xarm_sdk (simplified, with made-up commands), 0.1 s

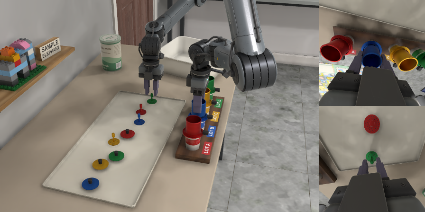R 194 -144 53, 0 0 -100, 92 -38 0, 26. L 48 110 128, 0 0 -100, -39 -92 0, 52. Base. Camera 325 1236 830, -10 -85 -52, -99 12 -1
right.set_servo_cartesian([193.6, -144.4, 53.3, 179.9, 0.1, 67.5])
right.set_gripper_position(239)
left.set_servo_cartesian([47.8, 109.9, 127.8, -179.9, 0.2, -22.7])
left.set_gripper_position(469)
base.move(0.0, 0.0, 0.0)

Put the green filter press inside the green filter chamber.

right.set_servo_cartesian([193.7, -144.4, 47.7, 179.9, 0.1, 67.4])
right.set_gripper_position(58)
left.set_servo_cartesian([48.3, 109.9, 123.8, -179.9, 0.1, -22.7])
left.set_gripper_position(415)
base.move(-0.1, 0.0, 0.0)
